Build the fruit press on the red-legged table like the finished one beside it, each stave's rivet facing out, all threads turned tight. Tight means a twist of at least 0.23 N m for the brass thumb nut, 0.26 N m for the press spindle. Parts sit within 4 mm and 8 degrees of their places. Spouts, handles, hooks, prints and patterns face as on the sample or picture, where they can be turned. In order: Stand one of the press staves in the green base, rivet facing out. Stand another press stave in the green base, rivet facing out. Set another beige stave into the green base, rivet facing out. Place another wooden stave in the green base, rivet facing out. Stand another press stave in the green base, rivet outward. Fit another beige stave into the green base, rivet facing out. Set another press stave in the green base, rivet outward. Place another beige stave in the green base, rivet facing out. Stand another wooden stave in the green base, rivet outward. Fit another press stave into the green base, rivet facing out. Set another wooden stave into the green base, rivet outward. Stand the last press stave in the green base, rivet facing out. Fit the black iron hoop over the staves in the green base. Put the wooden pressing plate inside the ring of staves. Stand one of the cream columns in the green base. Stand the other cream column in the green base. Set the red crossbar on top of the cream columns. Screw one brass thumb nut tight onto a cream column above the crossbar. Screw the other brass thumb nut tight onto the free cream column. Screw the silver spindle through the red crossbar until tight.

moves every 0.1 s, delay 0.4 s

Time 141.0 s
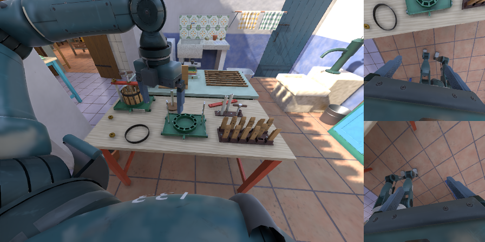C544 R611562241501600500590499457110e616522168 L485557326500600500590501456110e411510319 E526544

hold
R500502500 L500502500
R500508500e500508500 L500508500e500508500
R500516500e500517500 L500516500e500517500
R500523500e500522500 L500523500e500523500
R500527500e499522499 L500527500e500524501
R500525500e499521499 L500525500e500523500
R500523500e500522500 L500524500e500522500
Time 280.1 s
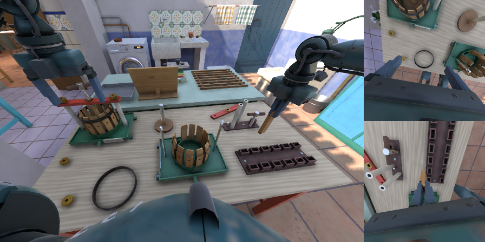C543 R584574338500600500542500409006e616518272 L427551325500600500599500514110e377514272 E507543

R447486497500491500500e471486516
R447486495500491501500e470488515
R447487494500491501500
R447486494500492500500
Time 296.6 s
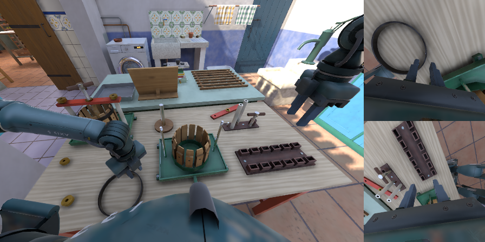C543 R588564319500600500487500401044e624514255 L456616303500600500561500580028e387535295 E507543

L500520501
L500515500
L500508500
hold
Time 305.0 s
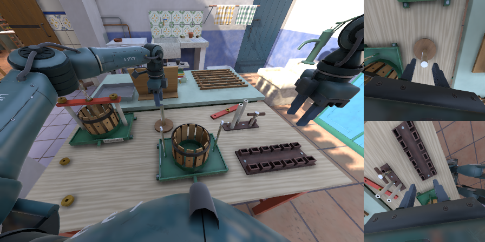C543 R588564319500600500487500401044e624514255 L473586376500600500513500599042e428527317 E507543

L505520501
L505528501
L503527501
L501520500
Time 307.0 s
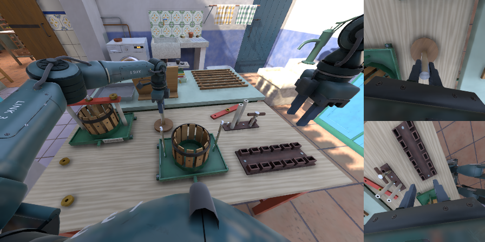C543 R588564319500600500487500401044e624514255 L475598376499600500513500599020e429533318 E507543

L509455488
L514461481e500477493
L521471471e497479492
L526478463e495482492
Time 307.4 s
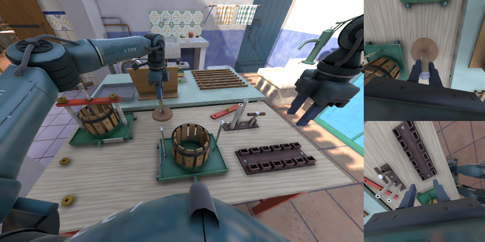C543 R588564319500600500487500401044e624514255 L476575376500600500513500599020e430524317 E507543

L530485458e496486493
L531489456e499487494
L532491456500499499500e503487495
L532491456
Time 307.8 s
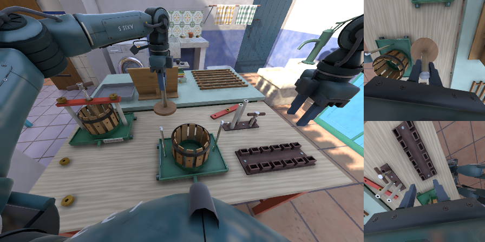C543 R588564319500600500487500401044e624514255 L481562368500600500513500599020e430515314 E507543

L532491455500500500500
L531491456
L527494461
L523497468
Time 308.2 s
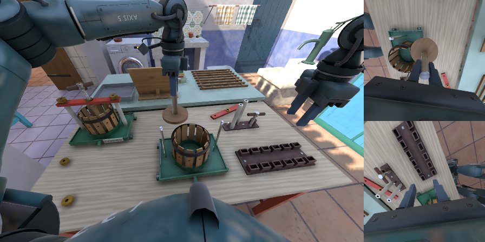C543 R588564319500600500487500401044e624514255 L496557347500600500512500599020e429509311 E507543

L514502480
L506505491
L502506498
L500505500
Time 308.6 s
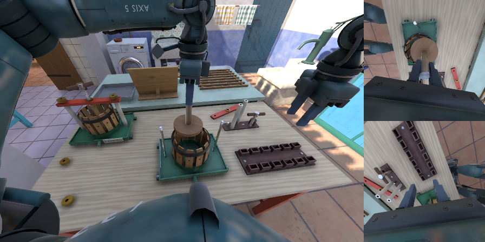C543 R588564319500600500487500401044e624514255 L508555329500600500513500599020e435504310 E507543

L500503500
L500502500
hold
hold
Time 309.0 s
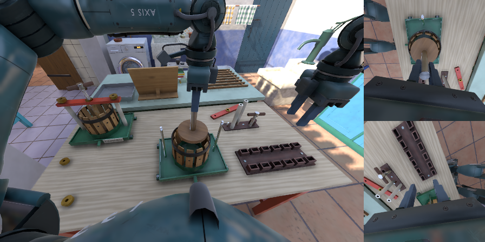C543 R588564319500600500487500401044e624514255 L511557325500600500513500599020e437504310 E507543

L500499500
hold
hold
hold
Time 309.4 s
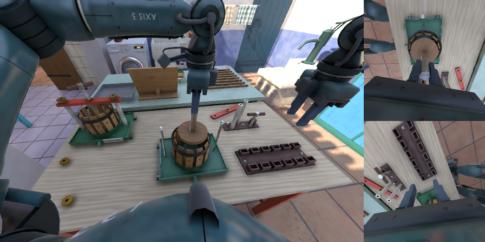C543 R588564319500600500487500401044e624514255 L511559326500600500513500599020e437505311 E507543

L499499500
L498500500500500499500
L498502500
L498502500
L499502500
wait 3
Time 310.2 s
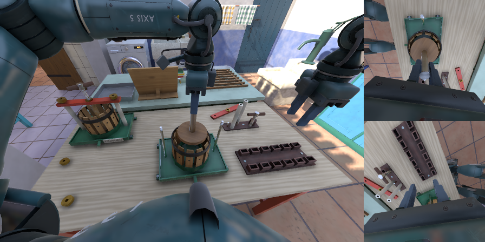C543 R588564319500600500487500401044e624514255 L510559326501600500513500599020e436505311 E507543

hold
hold
L500498499
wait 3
L499509499
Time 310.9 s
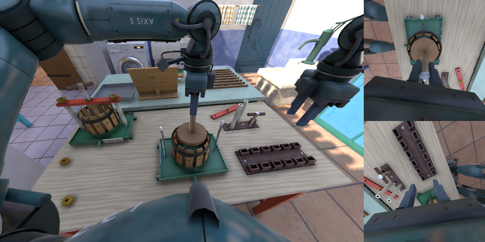C543 R588564319500600500487500401044e624514255 L510560326501600499513500599020e436506311 E507543

L498519498e498505502
L498527498e499507503
L499529498
L500531498
L500530499
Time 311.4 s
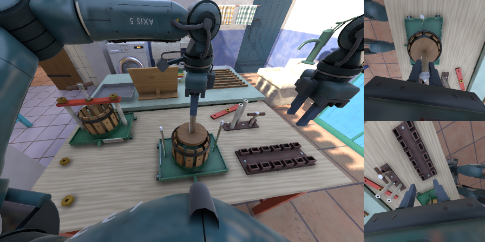C543 R588564319500600500487500401044e624514255 L510560325501600500513500599020e435506311 E507543

L500529499
L500526499
L500517500
L500508500
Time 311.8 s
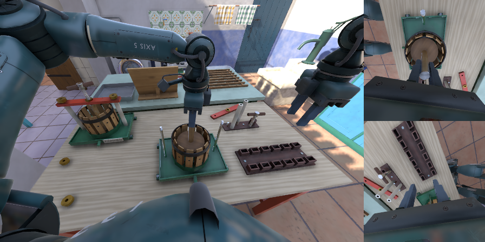C543 R588564319500600500487500401044e624514255 L509574325501600500512500599020e435511313 E507543

L500502500
hold
hold
L500499500
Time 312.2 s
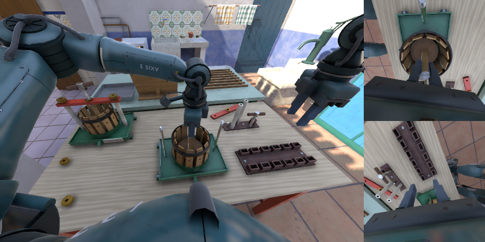C543 R588564319500600500487500401044e624514255 L509585325501600499512500599020e436516315 E507543

L500501500
L500503500
L500504499
L500504499
L500504500
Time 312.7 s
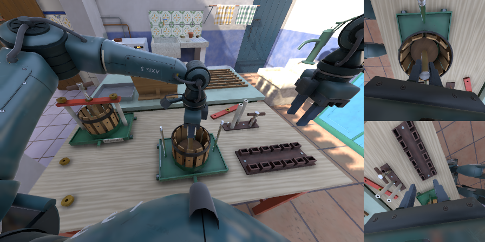C543 R588564319500600500487500401044e624514255 L509586325501600499512500599020e436516315 E507543

L500504500
L500505500
L499505499
L499504500
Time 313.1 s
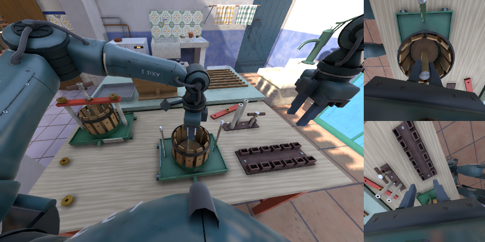C543 R588564319500600500487500401044e624514255 L509589325501600499512501599020e436517316 E507543

L500504500
L500504500
L500504500
L500505500
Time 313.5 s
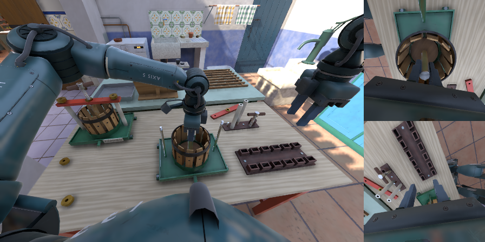C543 R588564319500600500487500401044e624514255 L509591325501600499512500599020e436519316 E507543

L500499500
hold
hold
hold
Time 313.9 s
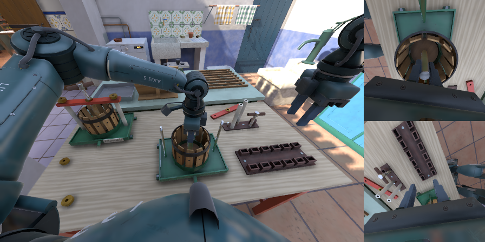C543 R588564319500600500487500401044e624514255 L509593325501600500512500599020e437520317 E507543

hold
hold
R506509505 L500500500500500500519
R512520510 L500498500
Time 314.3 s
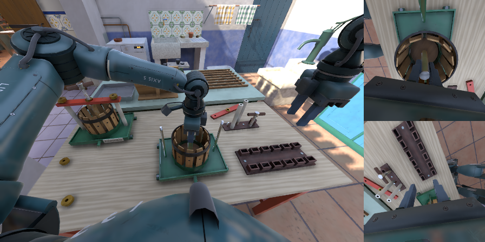C543 R588564319500600500487500401044e624514255 L509593325501600500512500599020e437520316 E507543

R516528514 L500488500
R516529515 L500476500
R513524513 L498467501
R510517510 L495464501500500500503
R506510506 L482468504
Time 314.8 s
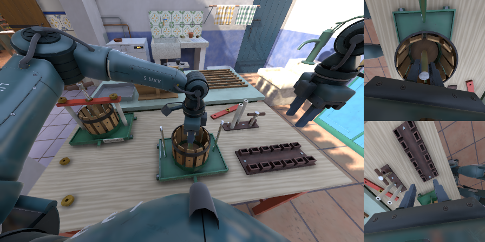C543 R590567321500600500487500401044e625515256 L509593325501600500512500599029e437519316 E507543

R504506503 L468474508500500501504
R502503502 L457481511
L453485513500500500504e459496486
L450487513
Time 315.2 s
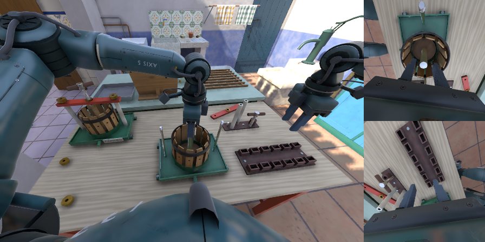C543 R596578327500600500487500401044e625519259 L508580325501600500512500599042e434514314 E507543

R500500500 L450487512499500500503
L450487513
L450487513500500501500
L450487513
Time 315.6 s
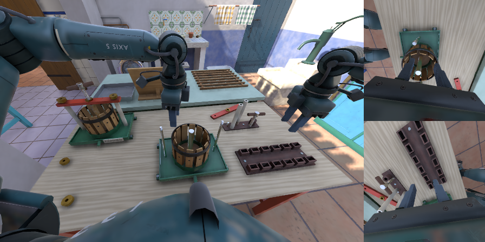C543 R597579328500600500487500401044e625520259 L492571329501600500513500599050e419511310 E507543

L450487513e472503480
L450487513e475503480
L450488513e477505481
L450488513e480507483
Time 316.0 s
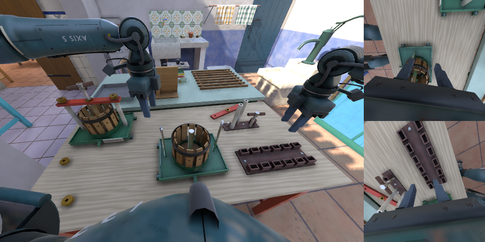C543 R597579328500600500487500401044e625520259 L473566334501600500513500599053e403513302 E507543

L450488513e483506484
L450487512499500501500e486505486
L450487512e489504488
L452488513e491503490
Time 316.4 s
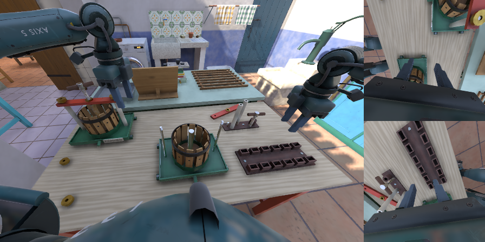C543 R597580328500600500487500401044e625520259 L449560341501600500513499599053e391515294 E507543

L454489512e493502491
L459489511
L465491509
L474493507500500500500
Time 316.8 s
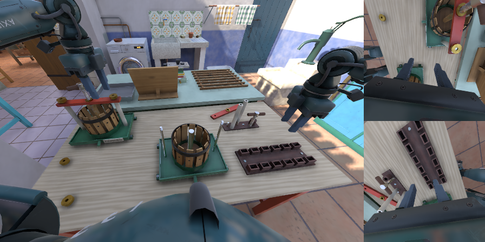C543 R597579328500600500487500401044e625520259 L428554346500600500513500599053e385518287 E507543

L482495505
L489497503
L494499502
L497499501
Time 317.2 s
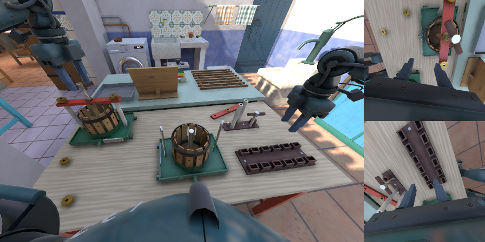C543 R597579328500600500487500401044e625520259 L410550351500600500513500599053e383518285 E507543

hold
hold
hold
hold
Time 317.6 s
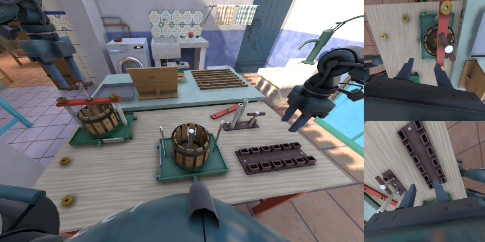C543 R597579328500600500487500401044e625520259 L404548353500600500513500599053e383518285 E507543

hold
L500500501
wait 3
B500499502
B500495508
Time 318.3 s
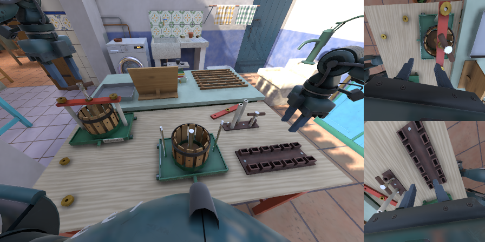C543 R597579328500600500487500401044e625520259 L404548353500600500513500599053e383518285 E507543

B500490516
B499484524
B499479532
B499475540
B500472547
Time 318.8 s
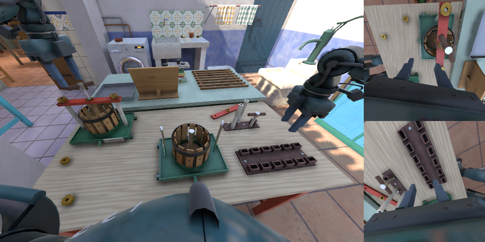C543 R597579328500600500487500401044e625520259 L404548353500600500513500599053e383518285 E507543

B500468551
B500465555
L501500500 B500463558
B500463560
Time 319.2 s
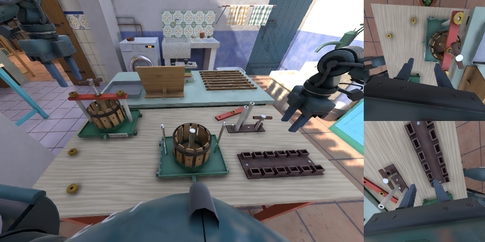C543 R597579328500600500487500401044e625520259 L404548353500600500513500599053e383518285 E507543

B500463560
B500463559
B500464557
B500467554
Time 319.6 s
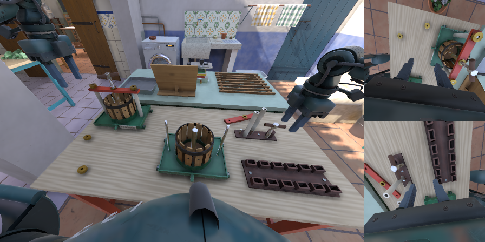C543 R597579328500600500487500401044e625520259 L404548353500600500513500599053e383518285 E507543

B500470549
B500473543
B500477536
L500500500 B499482529
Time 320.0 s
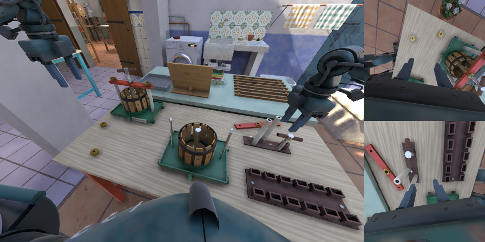C543 R597579328500600500487500401044e625520259 L404548353500600500513500599053e383518285 E507543

B499487521
B500493513
hold
hold
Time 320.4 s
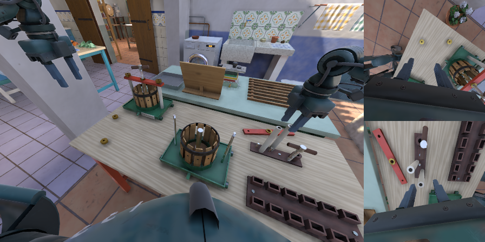C543 R597579328500600500487500401044e625520261 L404548353500600500513500599053e383518284 E507543

hold
hold
hold
hold
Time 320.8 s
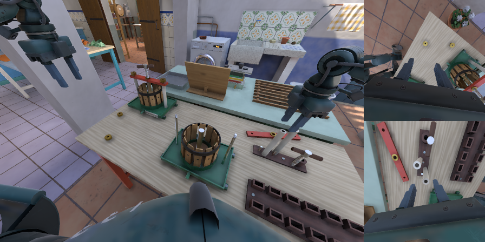C543 R597579328500600500487500401044e624520259 L404548353500600500513500599053e383518285 E507543

R499508499
R499518498
R499528498
R499533498500499500500
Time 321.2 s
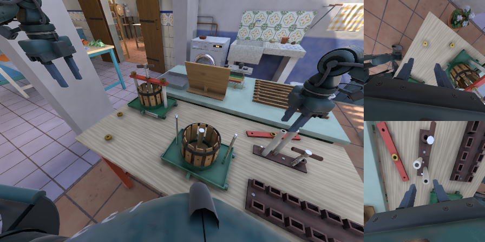C543 R597579328500600500487500401044e625520259 L404548353500600500513500599053e383518285 E507543

R499532498
R500526499
R500516500500500501500
R500508500
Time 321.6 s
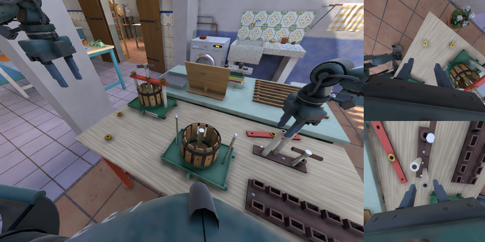C543 R597588327501600500487500401044e625522260 L404548353500600500513500599053e383518285 E507543

hold
hold
R500500500500500500460
R500500500500500500460
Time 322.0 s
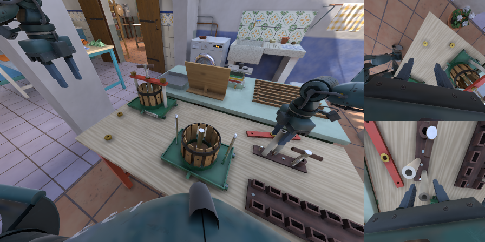C543 R597597327500600500488500401044e626526261 L404548353500600500513500599053e383518285 E507543

R500500500500500500460
hold
hold
hold
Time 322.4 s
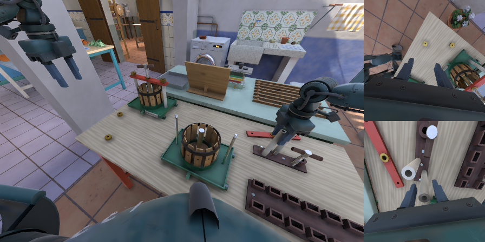C543 R597598327500600500488500401036e626526261 L404548353500600500513500599053e383518285 E507543

R500498500
R500487500
R498475501e499489497
R491468501e496484500
R482467502e493485506
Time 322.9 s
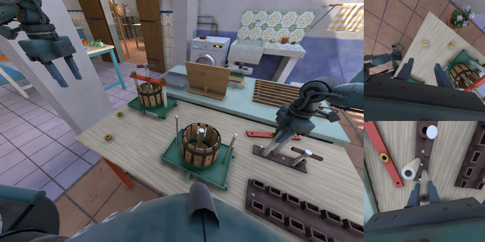C543 R597598327500600500488500401020e626527261 L404548353500600500513500599053e383518285 E507543

R469468504e489485512
R458471505e485484518
R452474505e481482521
R451475505e478481522
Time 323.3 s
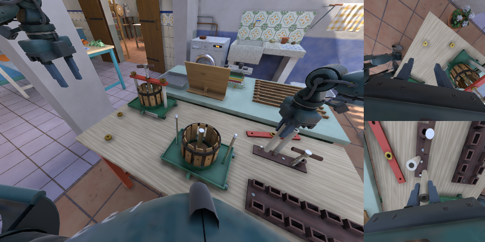C543 R594587327500600500488500401019e625523260 L404548353500600500513500599053e383518285 E507543

R451476505
R451476505
R451477505
R451476505
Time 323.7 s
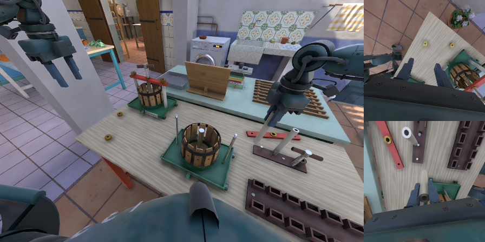C543 R577575329500600500488500401019e619516267 L404548353500600500513500599053e383518285 E507543

R450476505e466482519
R450476505e463482518
R451477505e462485516
R452477505
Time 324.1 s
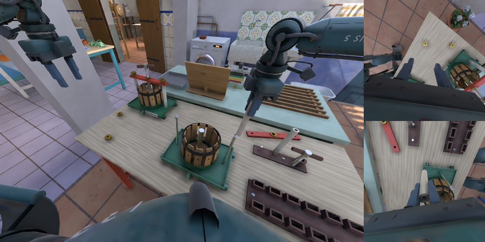C543 R559566331500600500488500401019e608509277 L404548353500600500513500599053e383518285 E507543

R451476505
R451476505
R451477505
R452478505
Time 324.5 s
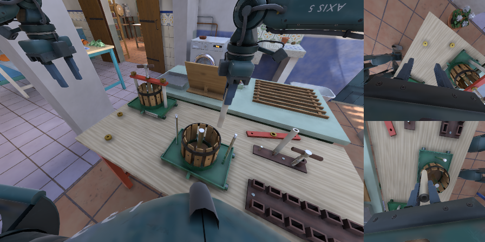C543 R535555334500600500488500401019e592502284 L404548353500600500513500599053e383518285 E507543

R457482505
R465488504
R479496502
R490503501
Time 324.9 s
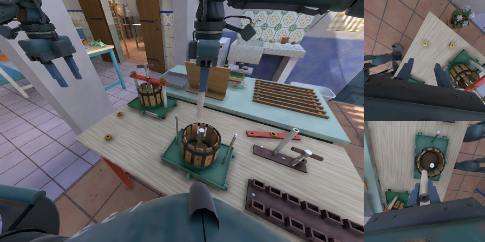C543 R514545336500600500488500401019e574498290 L404548353500600500513500599053e383518285 E507543

R498506501e498499500
R500506500
R500504500
R501503500
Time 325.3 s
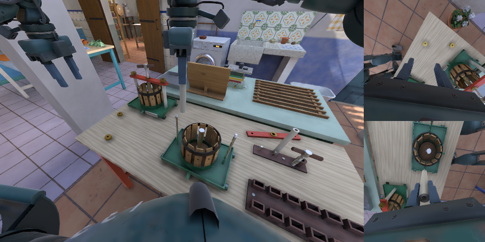C543 R502541338500600500488500401019e559498292 L404548353500600500513500599053e383518285 E507543

hold
R500501500
hold
hold
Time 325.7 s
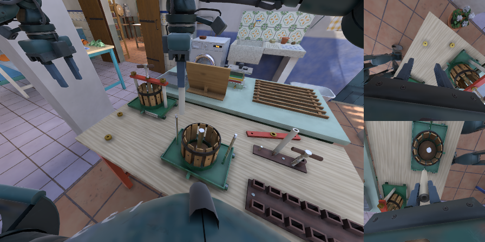C543 R501543338500600500488500401019e559498292 L404548353500600500513500599053e383518285 E507543

hold
R499500500
R497500500
R495500501
R495500501
R495500501
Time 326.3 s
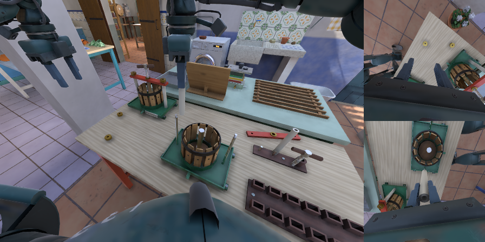C543 R501544338500600500488500401019e559498292 L404548353500600500513500599053e383518285 E507543

R495500500
R494500500
R495500501
R495501501
